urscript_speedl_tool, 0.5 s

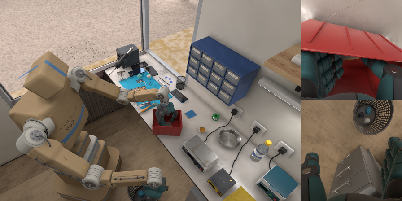R 13 1213 346, 0 100 0, 19 0 98, 156, tips 0 -96 181, 43 93 184, 14 93 184, -14 93 184, -43 93 184. L 120 1144 834, 17 98 -11, 96 -14 22, 45, tips 0 37 180, 43 -34 183, 14 -34 183, -14 -34 183, -43 -34 183. Camera 1213, 0 74 67, 100 1 0

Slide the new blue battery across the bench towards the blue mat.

speedl(in_tool([0.001, 0.000, -0.001, 0.00, 0.00, 0.00]), a=5) # right
rq_move(0) # right
set_thumb([0.000, 0.000, 0.000]) # right
set_index([0.000, 0.000, 0.000]) # right
set_middle([0.000, 0.000, 0.000]) # right
set_ring([0.000, 0.000, 0.000]) # right
set_little([0.000, 0.000, 0.000]) # right
speedl(in_tool([-0.086, 0.091, -0.222, -0.26, -0.43, 0.08]), a=5) # left
rq_move(182) # left
set_thumb([0.000, 0.000, 0.000]) # left
set_index([0.000, 0.000, 0.000]) # left
set_middle([0.000, 0.000, 0.000]) # left
set_ring([0.000, 0.000, 0.000]) # left
set_little([0.000, 0.000, 0.000]) # left
